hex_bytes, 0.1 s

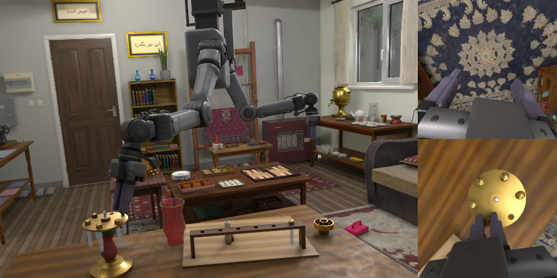R -257 318 861, -21 93 -30, -83 0 56, 14. L 561 345 1880, 0 100 0, -13 0 -99, 94. Base. Camera 1340, -1 17 99, 100 6 0

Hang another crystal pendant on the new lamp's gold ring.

7ED800829800800800FEC800800800800800800000800800800
